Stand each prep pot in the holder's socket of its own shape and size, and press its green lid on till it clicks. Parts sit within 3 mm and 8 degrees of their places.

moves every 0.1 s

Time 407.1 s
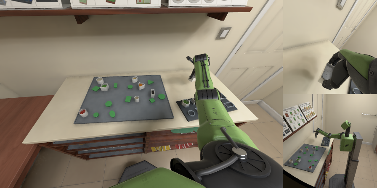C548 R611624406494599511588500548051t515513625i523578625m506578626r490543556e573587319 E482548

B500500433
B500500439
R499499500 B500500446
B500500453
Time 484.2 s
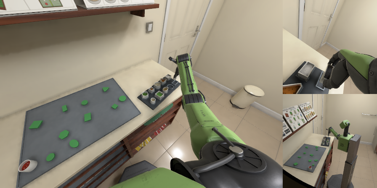C548 R578623412491599510572499570049t515514624i523578626m506578625r490542556e564596318 E482548

hold
hold
R501508499
R503517498
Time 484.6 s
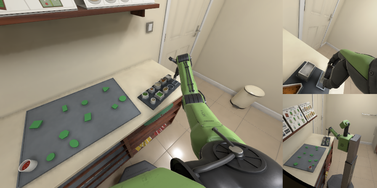C548 R578624412491599511572499570049t515514624i523578626m506578625r490542556e564596317 E482548

R504522498
R502520499
R500515500500499500500
R500512499
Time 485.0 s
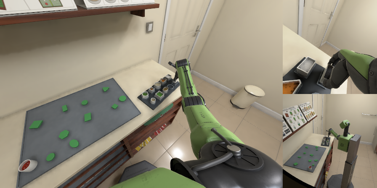C548 R579633411491599510572499570049t515514624i523578626m506578625r490542556e564599316 E482548

R500512500
R500512500t500521496m500490497r500501500
R500510500
R500509499
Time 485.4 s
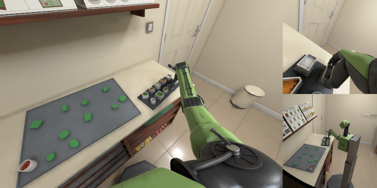C548 R579637411491599510571500570049t514514624i523578626m506578625r490543556e564600315 E482548

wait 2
Rt501516498i499492499m500492499
R500500500t500505500i500497500m500497500
Rt500499500i500501500m500501500
R500498500t500498500i500502500m500502500
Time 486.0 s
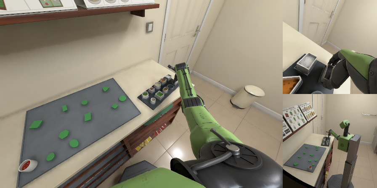C548 R579638411491599510571499570051t514513624i524579626m506579626r490543556e564600315 E482548

R499486500t500497500i500503500m500503500
R497474498500500499500t500496500i500504500m500504500
R487468489498497497500t501495500i500506500m500505500r500498504
R476472478496493496500t501497500i500504500r500499505
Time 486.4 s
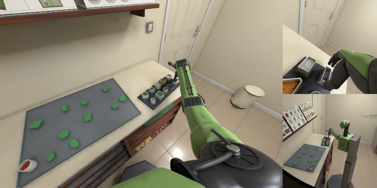C548 R577630410492599509570499571060t514509624i524584626m506584626r490543557e564600315 E482548

R466483469496490495500r500499505
R461494465496489496500r500499506
R458501463496487496500
R458501464496486497500r500499504
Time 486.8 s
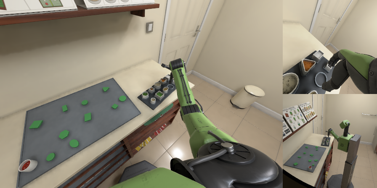C548 R565625398497600504561498579063t515508624i524585626m506586626r490541563e563609308 E482548

R461501467497487498500
R467501473497489499500
R480501484498493499500
R492501494
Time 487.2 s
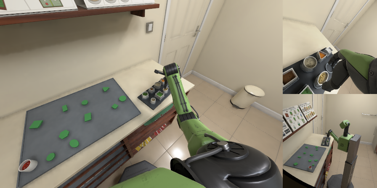C548 R551625385501600501546499589063t515507624i524585626m506586626r490540566e560616303 E482548

R498501499499499500500
hold
hold
hold
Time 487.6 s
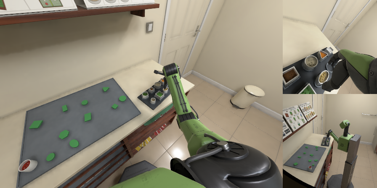C548 R550626385501600500545500589063t515507624i524585626m506586626r490540566e560616303 E482548

hold
B500500501
B499500506
B498500514
B497500523
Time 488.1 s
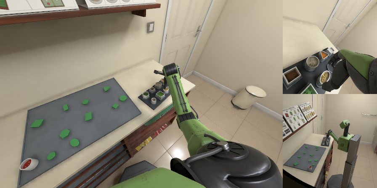C548 R550626385501600500545500589063t515507624i524585626m506586626r490540566e559616303 E482548

R499500500 B496500530
B494500537
R499500500 B493500544
R499499500 B492500551
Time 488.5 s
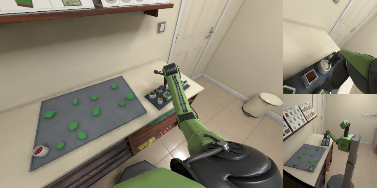C548 R550626385501600500545500589063t515507624i524585626m506586626r490540566e560616303 E482548

B492500557
B491499562
B490499568
B488499572
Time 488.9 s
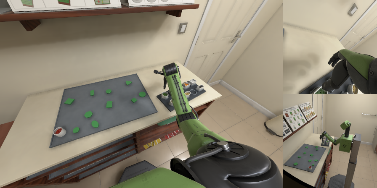C548 R550626385500600500545500589063t515507624i524585626m506586626r490540566e559616303 E482548

R499500499 B488499577
B487499582
B487499585
R499500501500500500500 B487499587
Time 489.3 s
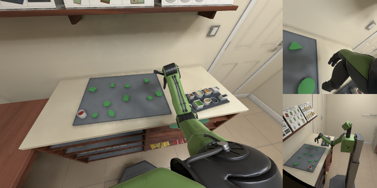C548 R549626385500600500545500589063t515507624i524585626m506586626r490540566e557616304 E482548

B487499589
B486499591
B486499591
R500499499 B486499591
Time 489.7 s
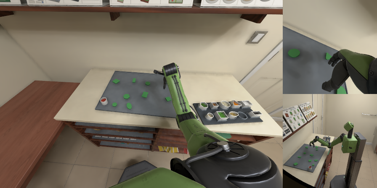C548 R549626385500600500545500589063t515507624i524585626m506586626r490540566e559616303 E482548

B487499591
B487499590
B487499588
B487499584
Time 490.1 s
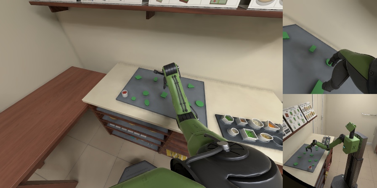C548 R549626385500600500545500589063t515507624i524585626m506586626r490540566e559616303 E482548

B487499581
B488499577
B489499572
B490499567
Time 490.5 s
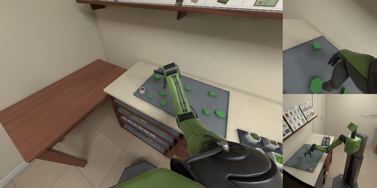C548 R549626385500600500545500589063t515507624i524585626m506586626r490540566e559616303 E482548

R500500500 B490499562
B491499555
B493499548
B494499542
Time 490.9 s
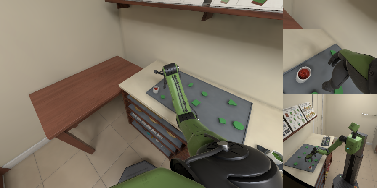C548 R550625385500600500545500589063t515507624i524585626m506586626r490540566e559616304 E482548

R500501500 B495500535
B495500527
R501500500 B497500520
R501499500 B498500513
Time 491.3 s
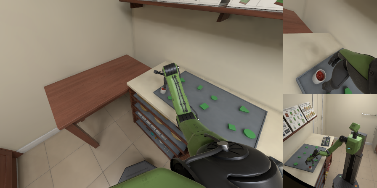C548 R550626385501600500545500589063t515507624i524585626m506586626r490540566e560616303 E482548

hold
R500500500500500500500
hold
hold
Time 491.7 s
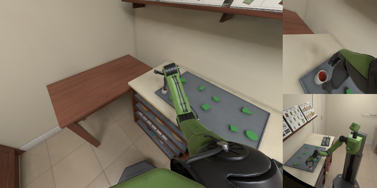C548 R550626385501600500545500589063t515507624i524585626m506586626r490540566e560616303 E482548

hold
hold
R500508500
R500516501
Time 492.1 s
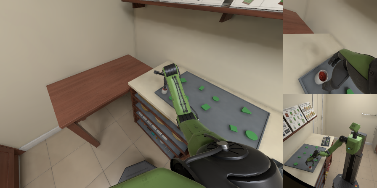C548 R550628385501600500545500589063t515507624i524585626m506586626r490540566e560616303 E482548

R500520501500499500500
R499518501
R499511500
hold
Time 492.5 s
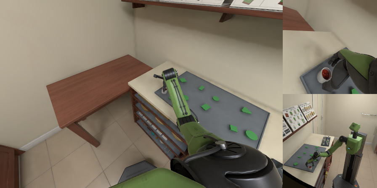C548 R550634385500600500544500590063t515507624i524585626m506586626r490540566e560619300 E482548

hold
R500500500500500500500
hold
hold
R499500500
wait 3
R500507500t500505500i500496500m500495500
R500514501
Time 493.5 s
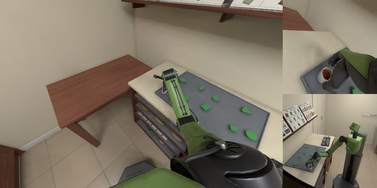C548 R550635385500600500544500590059t515510624i524584626m506583626r490540566e560619300 E482548

R500515500500500500500t500505500i500496500m500495500
R500509500t500504500i500496500m500494500
R500504500500500500500t500504500i500495500m500494500
Rt500504500i500495500m500494500
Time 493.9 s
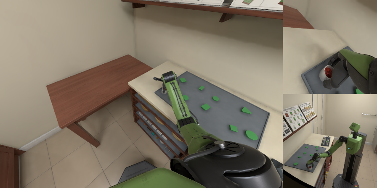C548 R550639385500600500544500590047t515515624i523578626m506576626r490540566e560620298 E482548

R499500500t500504500i500495500m500494500
Rt500504500i500494500m500494500
Rt500504500i500494500m500499500
Rt500499500i500494500m500500499
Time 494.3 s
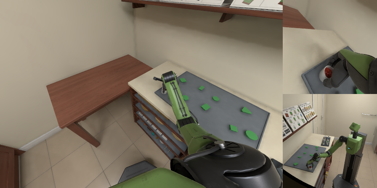C548 R550639385500600500544500590041t515517625i524573626m506572626r490540566e560620298 E482548

Rt500504499i500497499m500496498
R500498500t501512498i499494498m500492498r500500498
R500488500t502517497i499494498m500492498r500500497
R501475501501501499500
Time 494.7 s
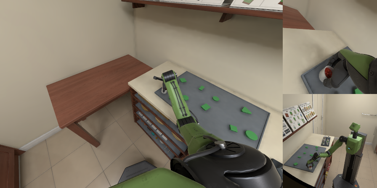C548 R550636385500600500544500590039t515517624i524571625m506571625r490540564e560620299 E482548

R507465505500504500500i499493499r500500497
R515462510500507500500t501517497m500492498r500500497
R527473519500509500500t501519496i499491498m499491497
R536487524500510499500t501521496i499490498m499490497r500500497
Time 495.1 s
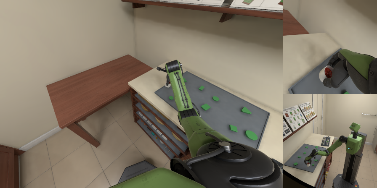C548 R558624391500600500553500585038t516518624i523571625m506571625r490540561e561612306 E482548

R537496525500509500500
R532498521500507500500m500490497r500501497
R519500512500504500500
hold
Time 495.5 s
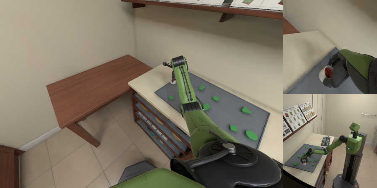C548 R568623398500600499560501580038t516518624i524571625m506571625r490541557e564605311 E482548

Rt500520496r500501499
hold
hold
Rr500501499 B501500497
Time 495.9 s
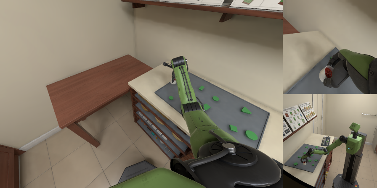C548 R568623398500600500560500580038t515518624i524571625m506571625r490542557e564605311 E482548

B502500490
B503500482
B503500474
R501499499 B505500467
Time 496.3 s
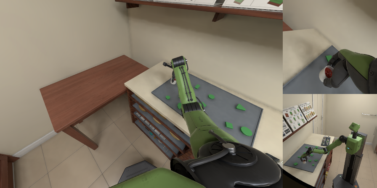C548 R568623398500600500560500580038t515518624i524571625m506571625r490543556e565605311 E482548

R501499499 B506500459
B507500452
B508500446
B510499441
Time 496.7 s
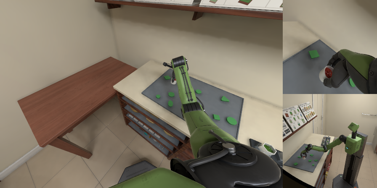C548 R569623398500600500560500580038t515518624i524571625m506571625r490543556e563605312 E482548

R501499500 B510499435
R501500500500501500500 B511499430
B511499426
B512499422
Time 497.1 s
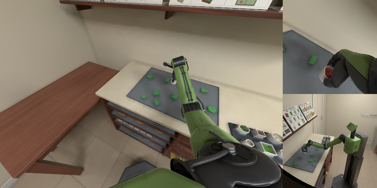C548 R569623398500600500561500580038t515518624i524571625m506571625r490543556e565605311 E482548

B513499418
B513499415
B513499413
B513499412
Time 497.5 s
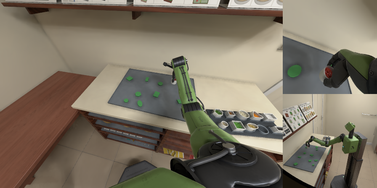C548 R569624398500600500561500580038t515518624i524571625m506571625r490543556e565605311 E482548

B514499410
B514499411
B514499411
B514499413
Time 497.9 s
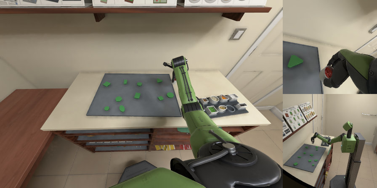C548 R569623398500600500560500580038t515518624i524571625m506571625r490543556e562605312 E482548

B513499414
B513499416
B512499419
B512499424
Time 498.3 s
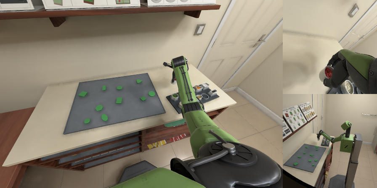C548 R569623398500600500560500580038t515518624i524571625m506571625r490543556e565605311 E482548

B511499429
B510499434
B509499439
B508499445
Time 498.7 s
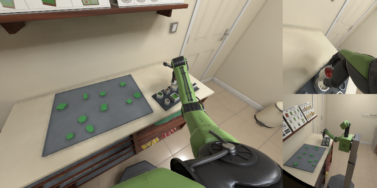C548 R569623398500600500560500580038t515518624i524571625m506571625r490543556e563605312 E482548

B508499451
R499499500 B507499458
B506499465
B504500473
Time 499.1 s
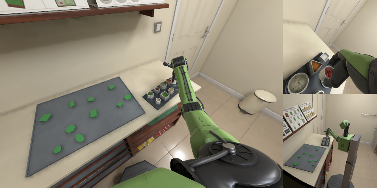C548 R569623398500600500560500580038t515518624i524571625m506571625r490543556e564605311 E482548

B503500480
R499499499 B502500487
R498499500500499500500
hold
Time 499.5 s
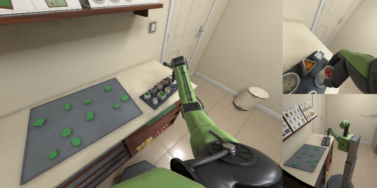C548 R568623398500600500560500580038t515518624i524571625m506571625r490543556e564605311 E482548

hold
hold
hold
R503509499500500499500
R505518498
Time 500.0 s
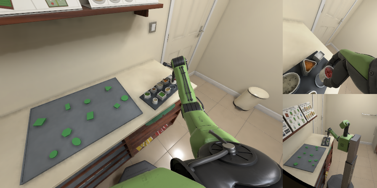C548 R568623398500600500560500580038t515518624i524571625m506571625r490543556e565606311 E482548

R505523497499500499500
R503520498
R501516499
R499513500
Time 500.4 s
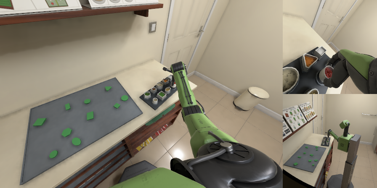C548 R570633397501600499560500580038t515518624i524571625m506571625r490543556e565609308 E482548

R499512500500499500500
R500512500
R500511500
R500509500
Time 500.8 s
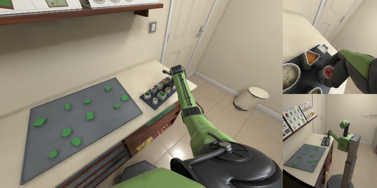C548 R570638397501600499559500581038t515518624i524571625m506571625r490543556e565610307 E482548

hold
R500502499
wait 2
Rt500510498i499495499m500494498
R500501500t499500500i500499500m500499500
R500500500t500499500i500502500m500501500
R500498500t500498500i500503500m500503500
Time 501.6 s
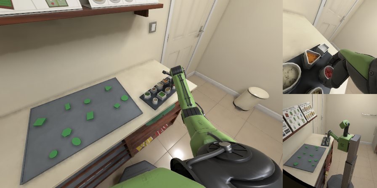C548 R570638397501600499559500581041t514516624i524572626m506571625r490543556e565610307 E482548

R499486499t500497500i500504500m500504500
R495472499500499499500t500494500i500507500m500509500r500499502
R480468499500493499500t500497500r500499505
R462474497500487499500t501500500m500504500r500499505
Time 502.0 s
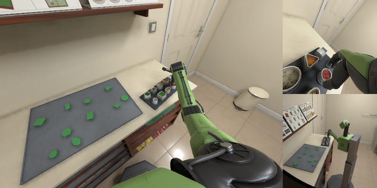C548 R567630397502600499556500583053t514512624i524579626m506580625r490542558e564609309 E482548

R449485496500483500500r500499506
R444494495500481500500r500499505
R441499495500480501500r500499504
R441501495500480501500
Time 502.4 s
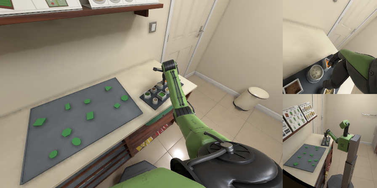C548 R545626395502600500533499594052t515513624i524580626m506580625r490541565e554612309 E482548

R440500496499480501500
R441500496499481501500r500500501
R441500496500481501500
R440500495500481501500
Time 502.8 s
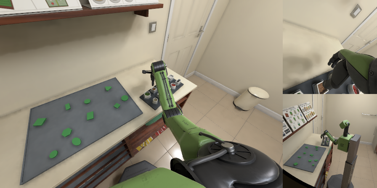C548 R522626393501600500505500600052t515513624i524580626m506580625r490540566e540614308 E482548

R440500495500481501500
R441500495500481501500
R446500496500483501500
R455500496500486501500
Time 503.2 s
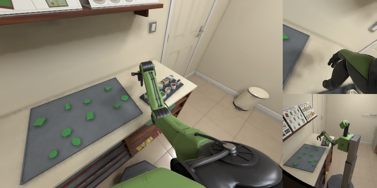C548 R498626392500600500479500598052t515513624i524580626m506580625r490540566e525613308 E482548

R473500497500492501500
R489499499
hold
R500500500500500500500
